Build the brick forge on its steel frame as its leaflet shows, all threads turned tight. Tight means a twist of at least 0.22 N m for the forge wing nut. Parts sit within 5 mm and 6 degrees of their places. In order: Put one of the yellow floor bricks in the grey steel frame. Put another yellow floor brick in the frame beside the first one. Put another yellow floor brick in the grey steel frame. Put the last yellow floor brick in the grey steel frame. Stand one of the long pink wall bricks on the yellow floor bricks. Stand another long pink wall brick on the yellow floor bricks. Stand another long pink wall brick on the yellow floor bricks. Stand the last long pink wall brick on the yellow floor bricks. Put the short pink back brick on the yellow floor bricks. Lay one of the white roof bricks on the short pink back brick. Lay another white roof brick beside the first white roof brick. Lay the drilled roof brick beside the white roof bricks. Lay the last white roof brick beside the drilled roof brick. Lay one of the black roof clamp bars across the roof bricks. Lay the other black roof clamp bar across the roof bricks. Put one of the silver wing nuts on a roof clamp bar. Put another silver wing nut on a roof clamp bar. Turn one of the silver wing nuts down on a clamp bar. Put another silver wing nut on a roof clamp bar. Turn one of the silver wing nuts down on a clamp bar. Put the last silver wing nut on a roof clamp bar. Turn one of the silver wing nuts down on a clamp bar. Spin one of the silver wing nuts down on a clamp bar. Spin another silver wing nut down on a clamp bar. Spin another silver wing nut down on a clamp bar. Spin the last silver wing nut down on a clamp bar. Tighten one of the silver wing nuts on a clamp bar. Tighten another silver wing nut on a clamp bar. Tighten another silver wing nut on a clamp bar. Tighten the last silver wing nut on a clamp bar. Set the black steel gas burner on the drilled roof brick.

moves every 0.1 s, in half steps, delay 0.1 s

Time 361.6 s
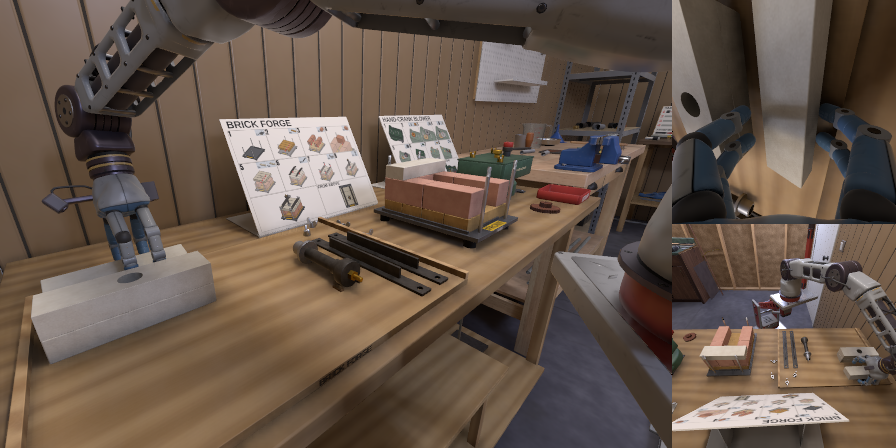C520 R422558361524593473436537567073t518456647i518545647m482546646r482457647e487466340

R493500507i500497500
R493498507502500500500
R493498507504500503500i500499500
R493496503507500505500i500501500
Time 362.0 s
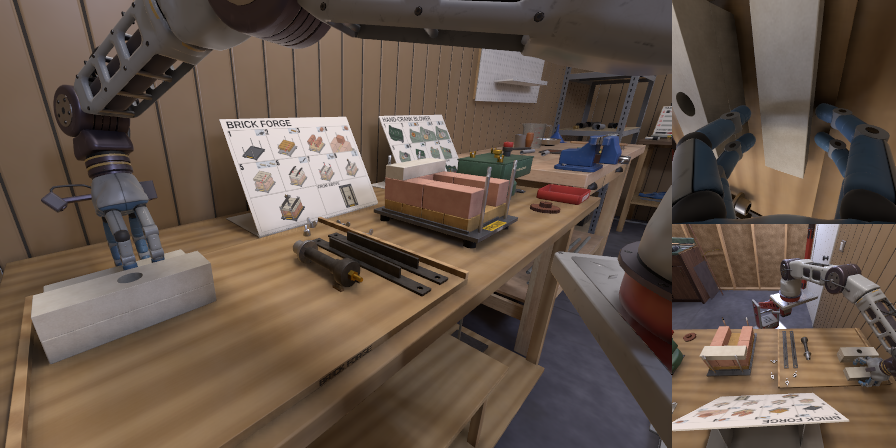C520 R420558362523594474435535568071t518456647i518543647m482545646r482457647e487467341

R491494494512500512500
R484490485518500517500
R483486477521500520500
R486490475521500520500
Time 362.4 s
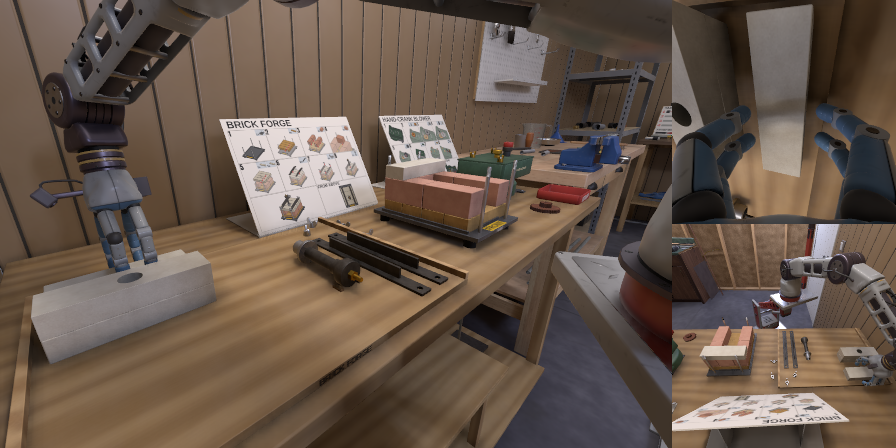C520 R417556360513598486433519571072t518456647i518544647m482545646r482457647e488454336

R492492485514500514500
hold
hold
hold
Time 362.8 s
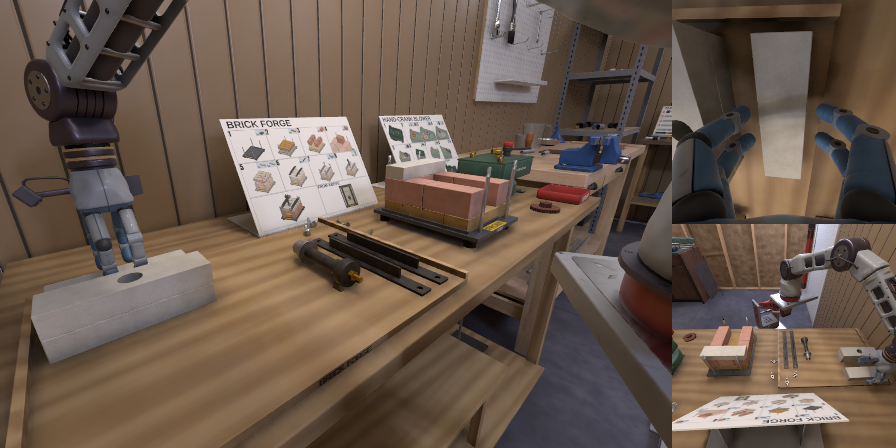C520 R416555358507599492432511572072t518456647i518544647m482545646r482456647e490448333

R504506499507502505500
R507510497512502512500
R505508495512502512500
R503508496509502508500
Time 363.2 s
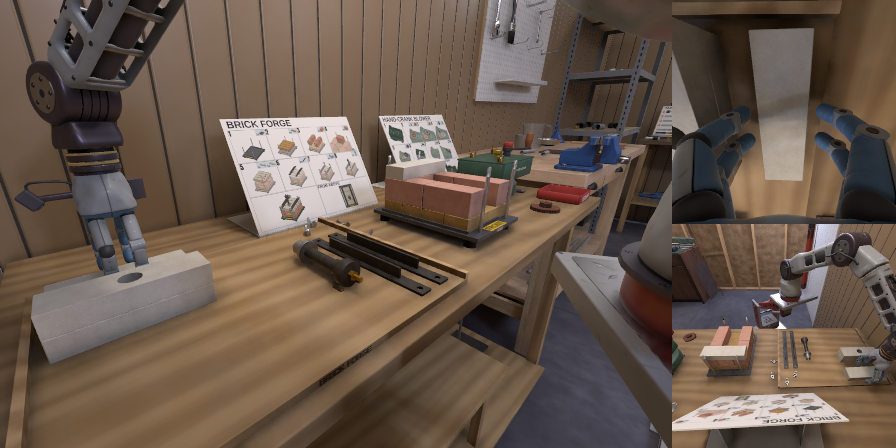C520 R416557358500600498432502574072t518456647i518544647m482545646r482456647e491443331

hold
R500502500502500502500
hold
hold
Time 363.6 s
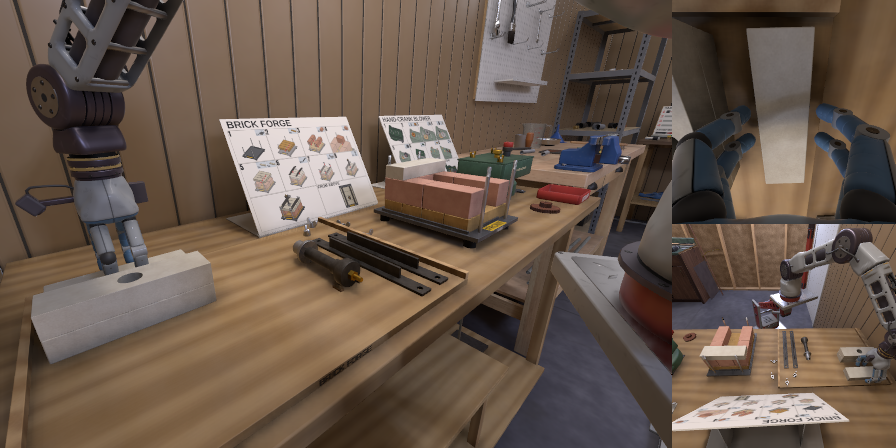C520 R416557358498600501433499574072t518456647i518544647m482545646r482456647e492442330

Rt500502500i500498500m500498500r500502500
Rt500505500i500495500m500494500r500505500
Rt500508500i500491500m500491500r500508500
Rt500510500i500489500m500489500r500510500
Rt500511500i500489500m500489500r500511500
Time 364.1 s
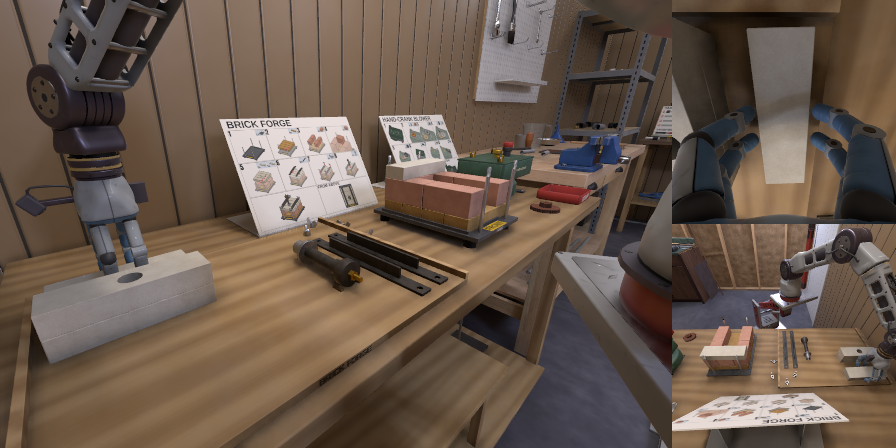C520 R416557358498600501433499574056t518464647i518536647m482537646r482464647e492442330

Rt500506499i500491498m500491499r500510498
Rt500516495i500476493m500477494r500525493
R500500500t500527491i500462485m500463486r500538485
Rt500528490i500460484m500460485r500540484
Rm500461485
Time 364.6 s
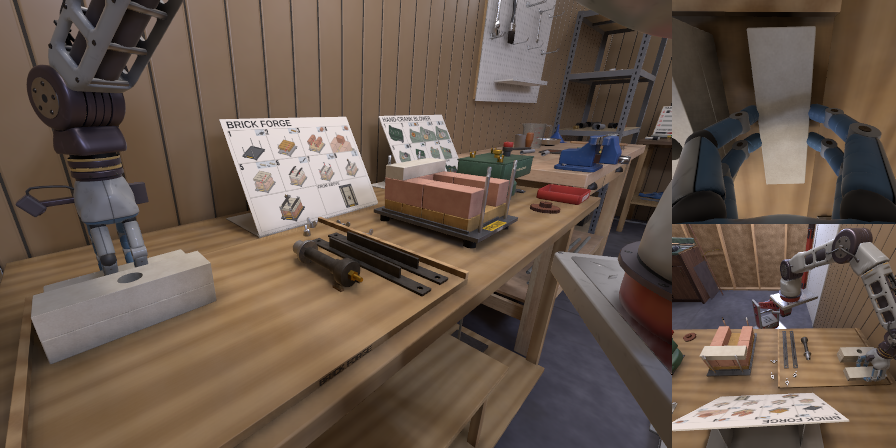C520 R416558358498600501433499574050t518467646i518533646m482533646r482467646e492442330

Rt500527491
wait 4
R500496500
hold
hold
hold
R502472502
R506444503
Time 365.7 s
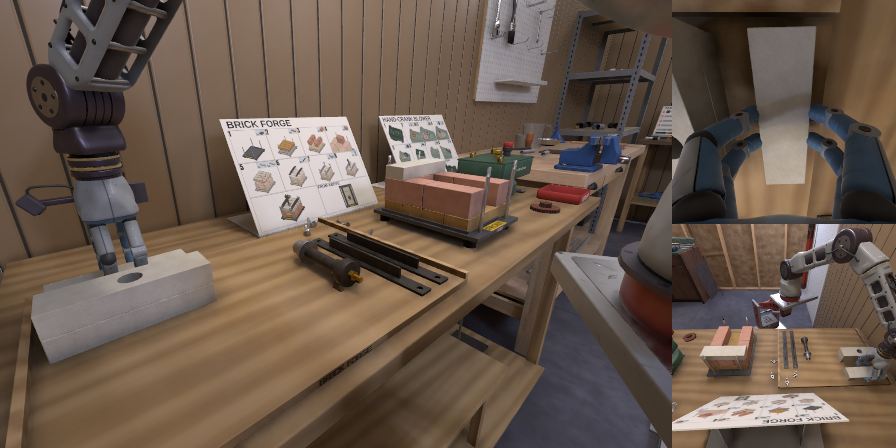C520 R417557358499600500433499574050t518467646i518533646m482533646r482467646e492440330

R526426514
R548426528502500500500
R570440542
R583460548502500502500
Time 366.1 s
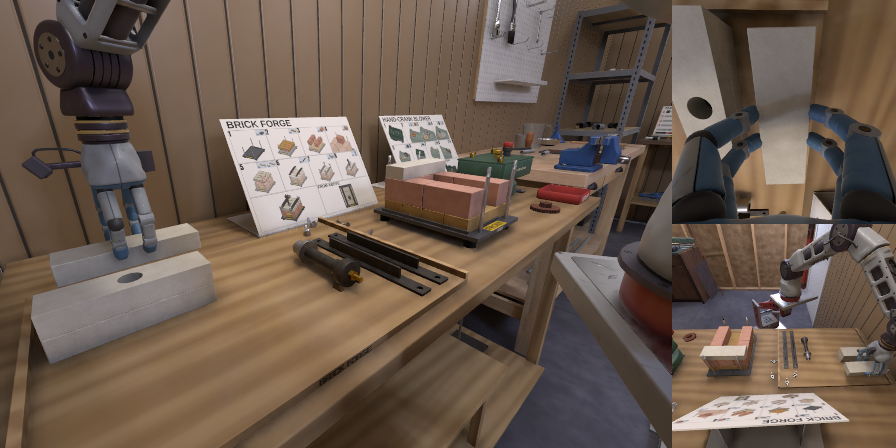C520 R424542362498600502433497574050t518467646i518533646m482533646r482467646e502427331

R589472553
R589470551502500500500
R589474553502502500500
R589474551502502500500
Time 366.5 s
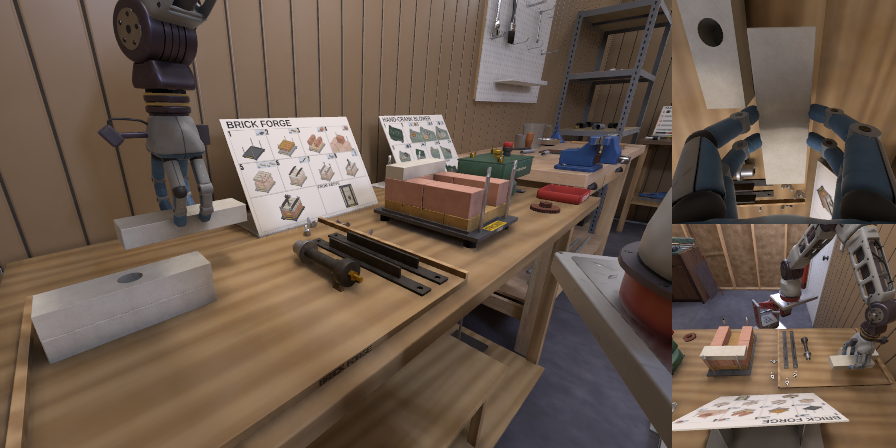C520 R443535373496600503433496574019t518481642i518516641m482516641r482484642e515415335

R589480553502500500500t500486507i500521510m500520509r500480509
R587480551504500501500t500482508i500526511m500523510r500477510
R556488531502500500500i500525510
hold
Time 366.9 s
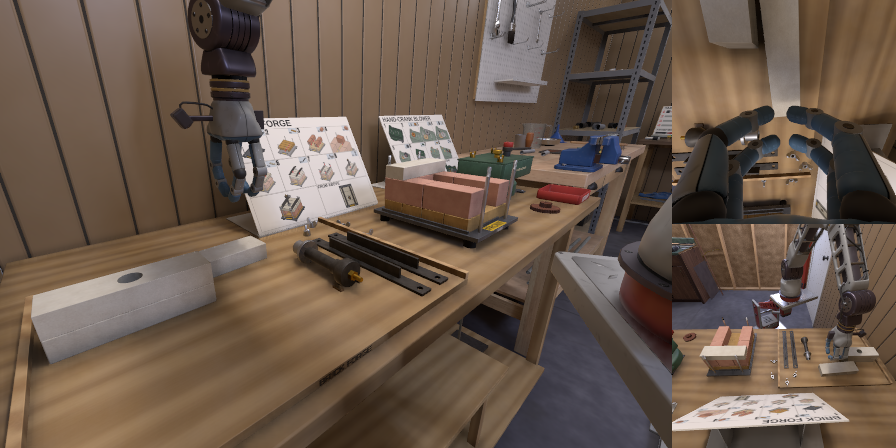C520 R462530385495600505433493574030t518475646i518521645m482523646r482478646e526408338

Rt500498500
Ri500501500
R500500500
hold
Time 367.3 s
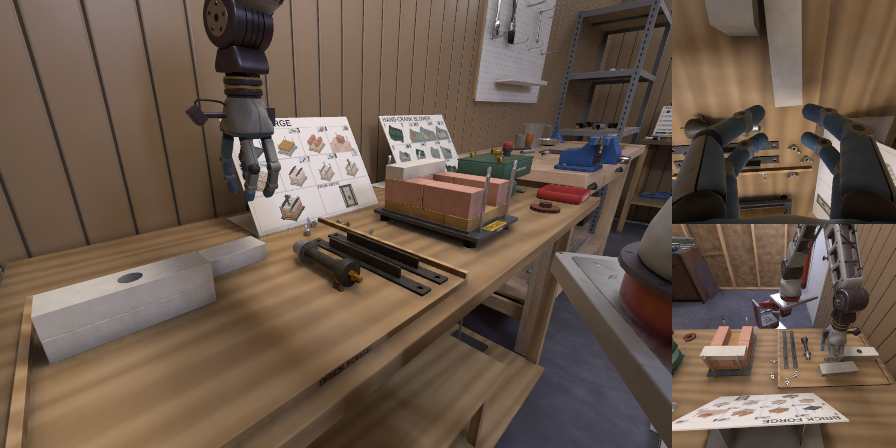C520 R462530385495600504433493574041t518472647i518528647m482528647r482472647e525408338

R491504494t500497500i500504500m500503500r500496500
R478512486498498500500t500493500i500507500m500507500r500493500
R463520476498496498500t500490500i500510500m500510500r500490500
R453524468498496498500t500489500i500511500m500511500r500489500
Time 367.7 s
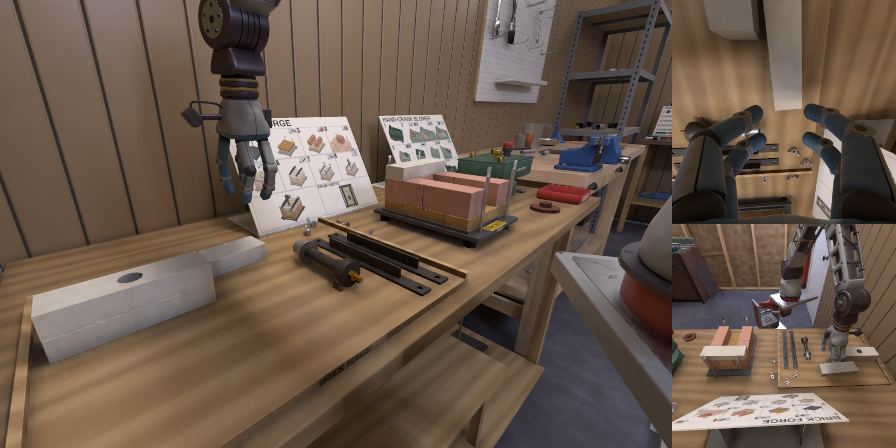C520 R459532383496600504432494574050t518467647i518533647m482532647r482468647e522410337

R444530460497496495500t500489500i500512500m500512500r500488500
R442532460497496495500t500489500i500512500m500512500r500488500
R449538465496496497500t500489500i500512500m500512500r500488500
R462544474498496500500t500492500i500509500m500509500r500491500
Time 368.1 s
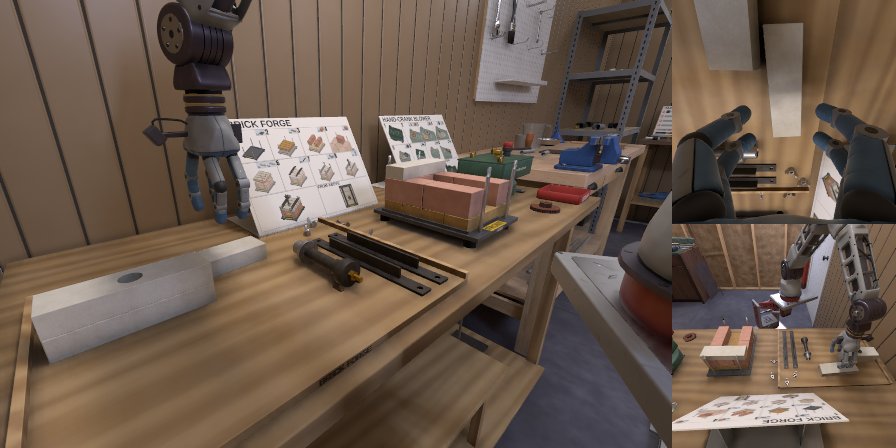C520 R447539374499600502430498571078t518453647i518547647m482547647r482453647e512418336

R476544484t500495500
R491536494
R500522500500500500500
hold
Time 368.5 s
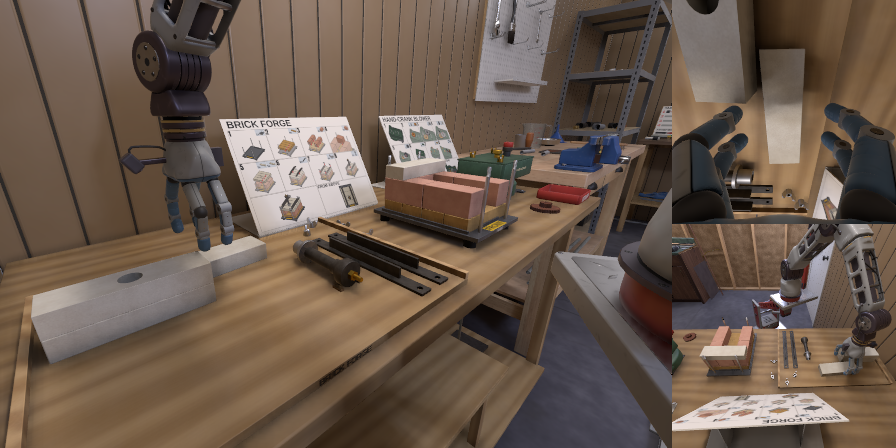C520 R443547372499600501429499570091t518446647i518553647m482553647r482447647e508423336

R500500500
hold
Rt500503500
R505510505t500506500i500497500m500497500r500503500
R511526510t500509500i500494500m500494500r500507500
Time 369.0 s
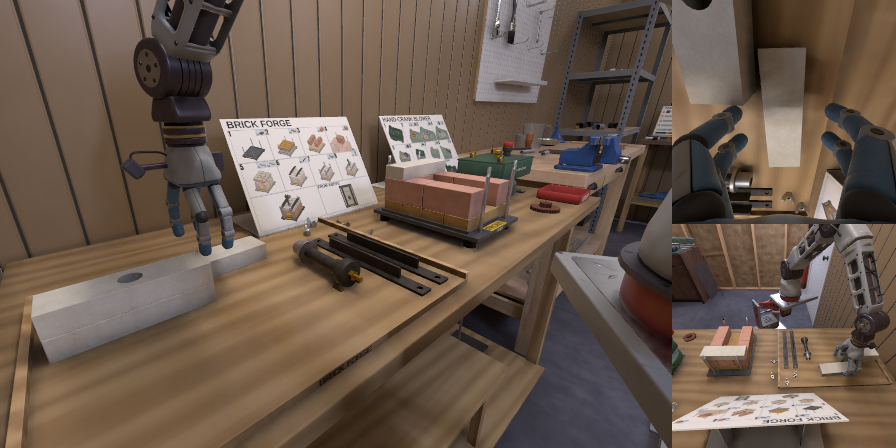C520 R443548372499600501429499570090t518448647i518553647m482553647r482447647e507423337

R511536510t500510500i500491500m500490500r500510500
R507538507i500489500m500489500r500511500
R504530503t500505500i500489500m500489500r500511500
R500516500t500504500i500489500m500489500r500511500
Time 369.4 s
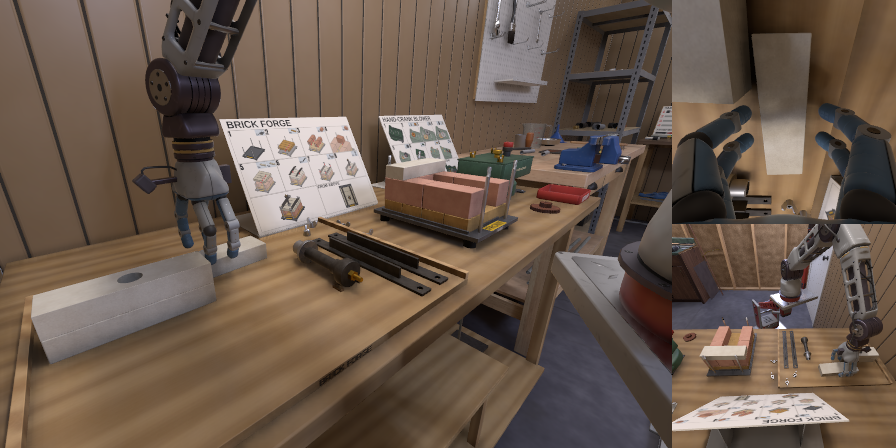C520 R445556373499600501429499570069t518458647i518543647m482543647r482458647e506427339

R500506500t500504500i500489500m500489500r500512500
Rt500507500i500495500m500495500r500505500
Rt500509500i500499500m500500499r500500499
R500502500498500500500t500505499
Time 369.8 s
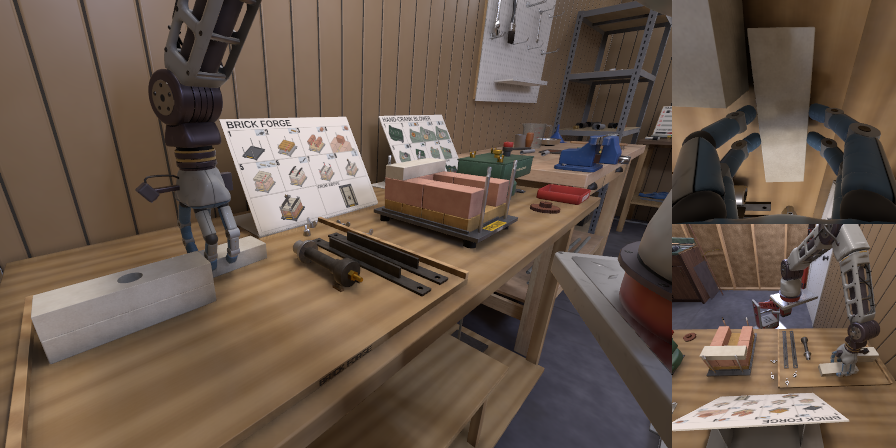C520 R445557373499600501429499570055t518464647i518535647m482535647r482464647e505428339

Rt500507498i500487497m500486497r500513497
Rt500518495i500470491m500470491r500529492
Rt500528491i500458483m500458484r500542485
Rt500529490i500458482m500458483r500543483
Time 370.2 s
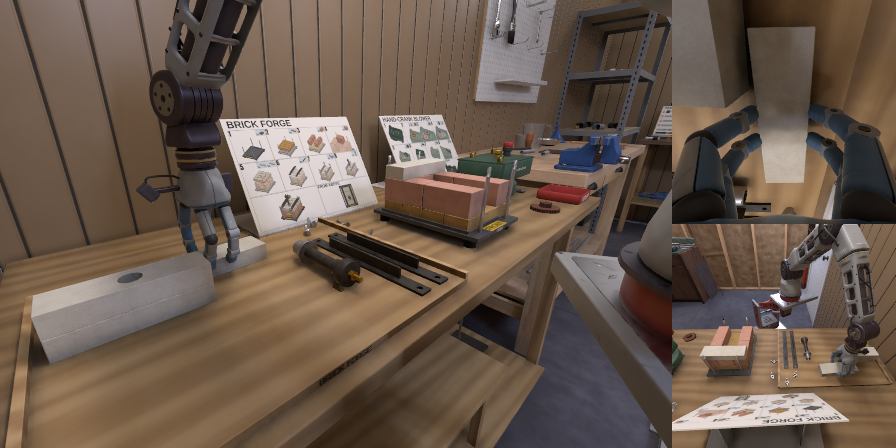C520 R445557374499600500429500571050t518466646i518533646m482533646r482466646e505428340

R500498500i500458483
R500480500r500542484
R500454500
R504426503
R509406506
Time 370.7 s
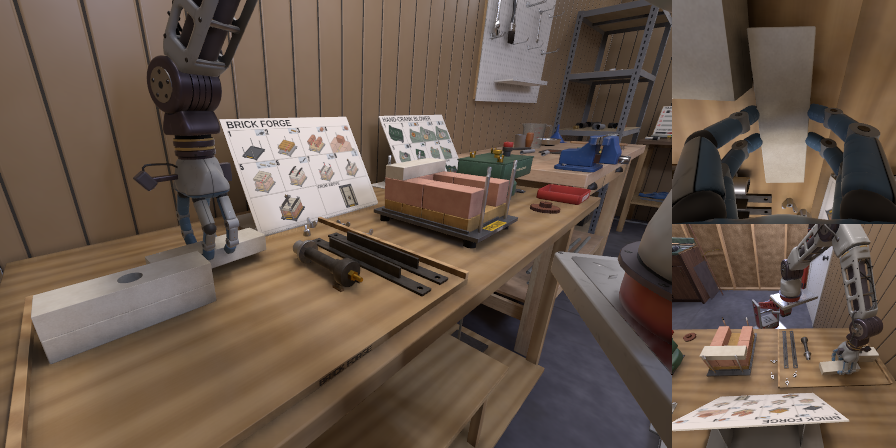C520 R445548374499600500429499570050t518467646i518533646m482533646r482466646e509423338

R530410517
R555430533502502500500
R574452546502502502500
R583468550502502502500
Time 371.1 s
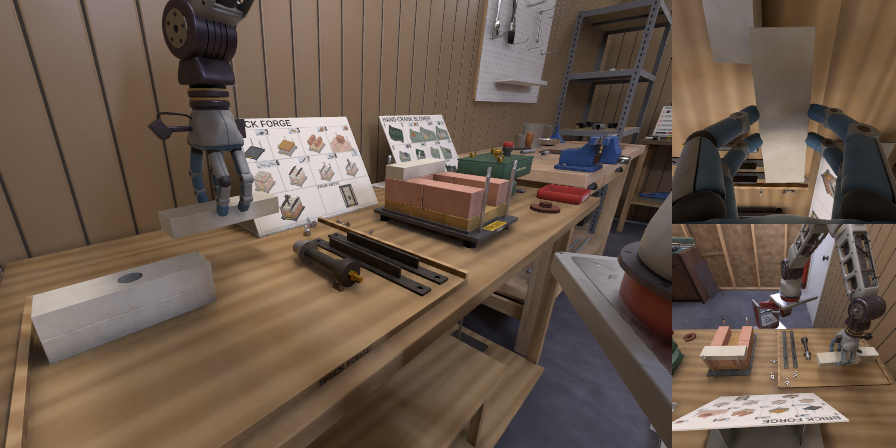C520 R456533380498600501430498571050t518467646i518533646m482533646r482466646e520412337

R587476553
R589478553504500501500
R589478553504502503500
R587476551
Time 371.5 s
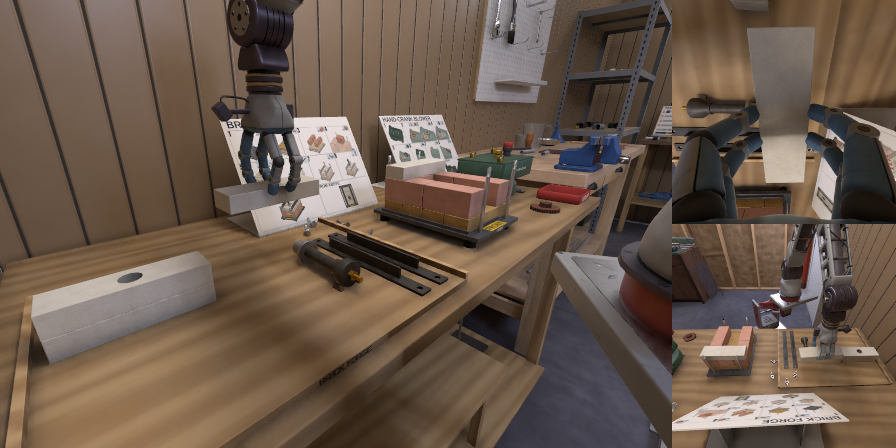C520 R475528392496600503430495572050t518467646i518533646m482533646r482466646e533405340

R587476551502502500500
R587478553504502501500
R589478553504502501500
R587478551504502503500
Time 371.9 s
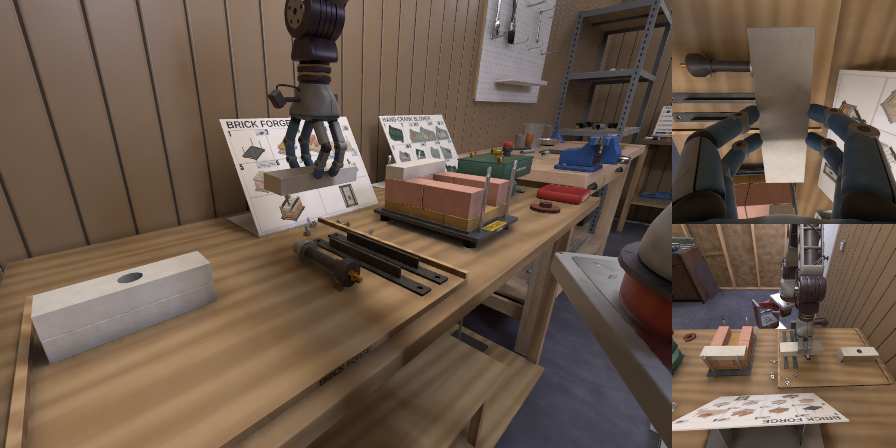C520 R495523403495600505432493573050t518467646i518533646m482533646r482466646e544400343

R587476551
R587476553502500500500
R587478553502502500500
R589480553504502501500
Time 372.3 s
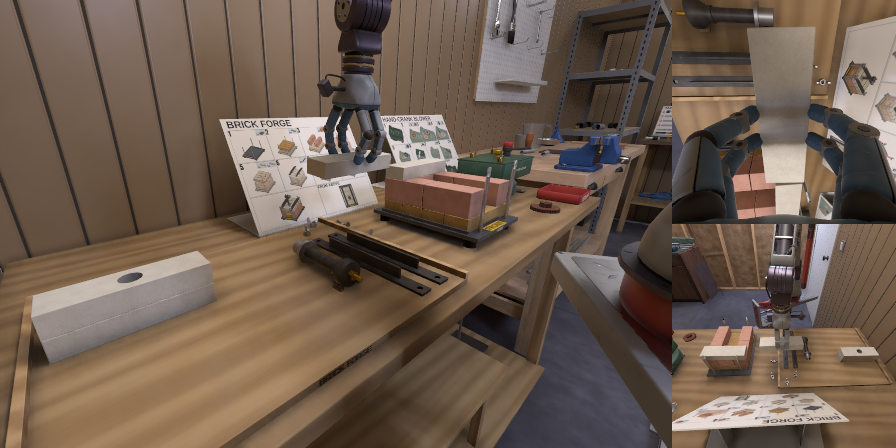C520 R514518415493600507432491573050t518467646i518533646m482533646r482466646e555397345

R589486553504502503500
R589492553
R589498553504502501500
R589498553504502503500
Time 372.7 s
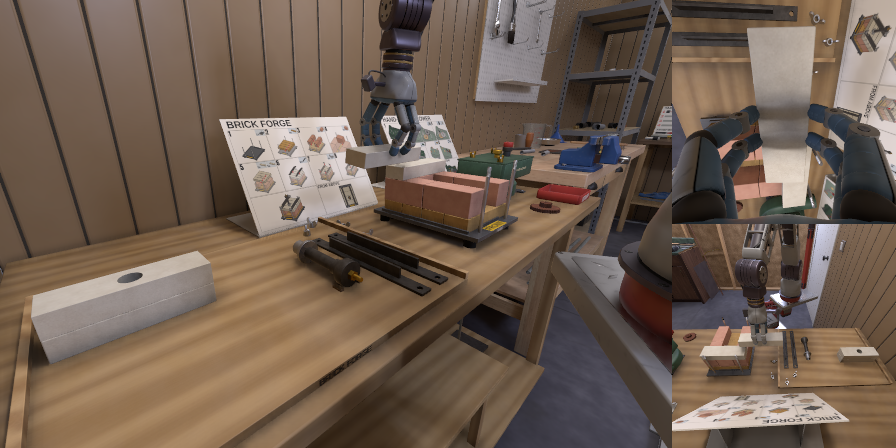C520 R534517427492599509433488574050t518467646i518533646m482533646r482466646e564397348

R589498553
R589502553502502502500
R589502553504502503500
R589500551
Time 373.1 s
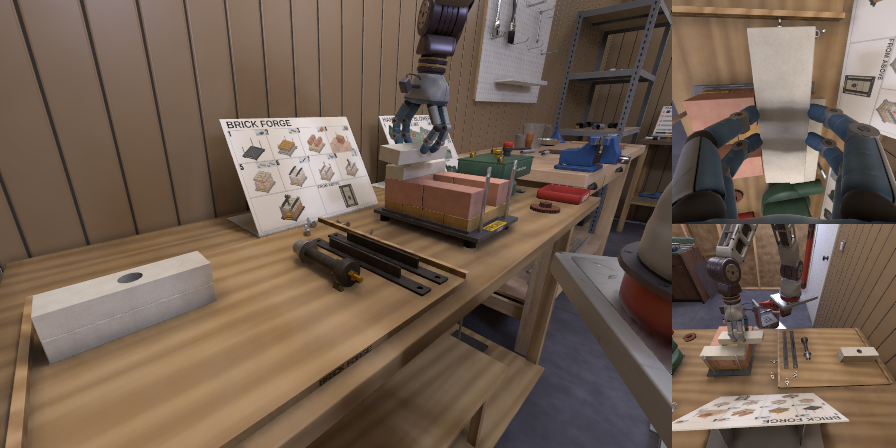C520 R553517438489599511435485574050t518467646i518533646m482533646r482466646e572400354

R574500542504500501500
R553500533
R529498519502502500500
R511500506
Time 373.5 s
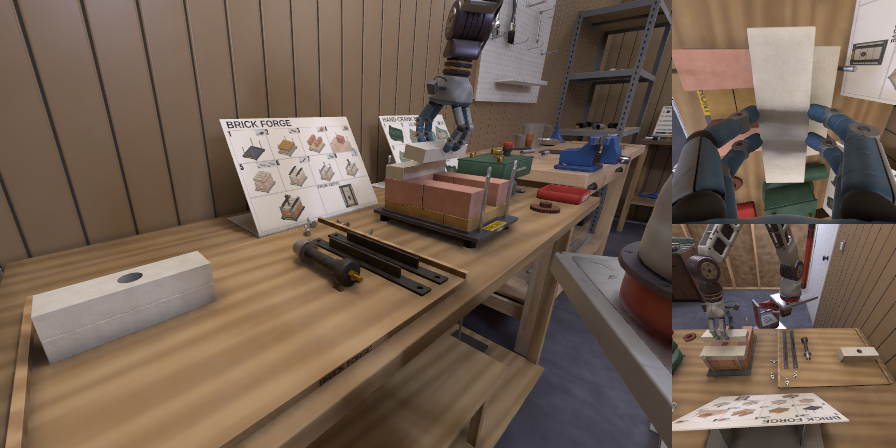C520 R566517446489599512435483574050t518467646i518533646m482533646r482466646e578402359

hold
R500498500
hold
R502510498504500503500
R505524493507500505500
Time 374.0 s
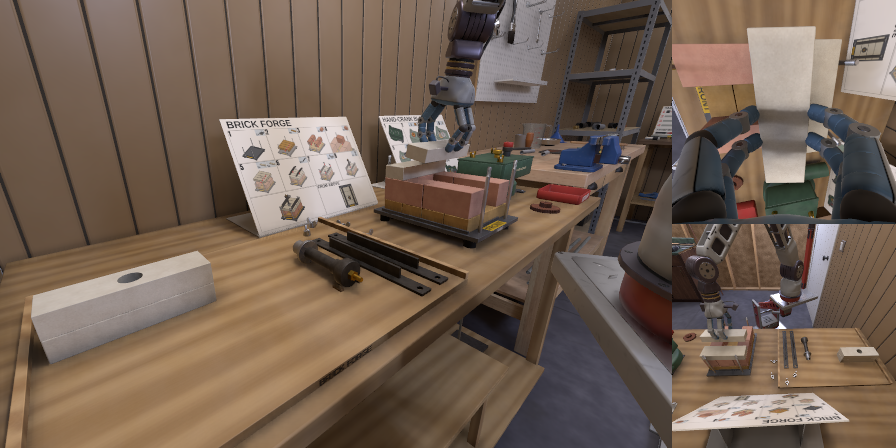C520 R566518446488598513435483574050t518467646i518533646m482533646r482466646e578402359

R505530495
R503528496504500503500
R500526500
R498520502
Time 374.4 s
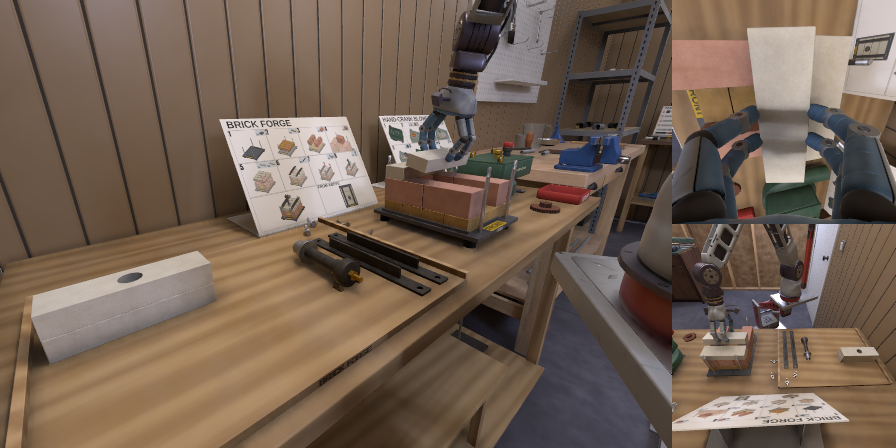C520 R567524445486598517436478574050t518467646i518533646m482533646r482466646e579403360

R497520504
R500518502
R500512500
hold
